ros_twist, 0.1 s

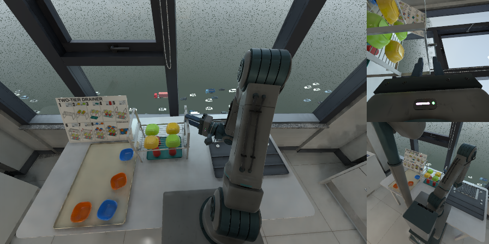R 477 95 275, 53 85 0, 0 0 100, 24. Base. Camera 2 146 790, 66 -4 -75, -6 -100 0

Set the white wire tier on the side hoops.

twist: {linear: {x: -0.046, y: -0.073, z: 0.007}, angular: {x: 0.00, y: 0.00, z: 0.00}}
gripper: {position: 0.024}
cmd_vel: {linear: {x: 0.000, y: 0.000}, angular: {z: 0.00}}
